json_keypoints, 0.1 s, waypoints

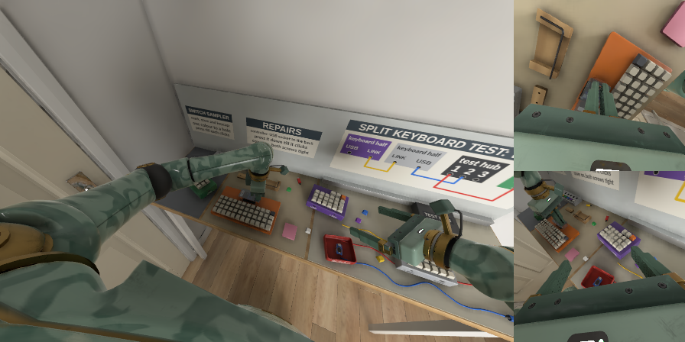R 423 -178 174, 51 64 -58, 78 -62 0, 110. L 474 157 50, 0 1 -100, -96 -27 0, 5. Base. Head 21 47. Camera 117 28 598, 64 24 -73, 36 -93 0
{"right": {"points": [361.7, -254.6, 242.8, 371.9, -137.5, 173.7, 473.3, -218.0, 173.7]}, "left": {"points": [474.3, 156.2, 170.4, 461.8, 153.8, 50.4, 486.1, 160.5, 50.4]}, "base": [0.0, 0.0, 0.000], "head": [0.363, 0.821]}

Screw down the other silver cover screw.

{"right": {"points": [361.3, -254.5, 242.9, 371.7, -137.5, 173.7, 473.1, -218.0, 174.0]}, "left": {"points": [474.2, 157.0, 173.9, 457.0, 153.3, 53.9, 491.0, 162.7, 53.9]}, "base": [0.2, -0.3, 0.000], "head": [0.362, 0.821]}
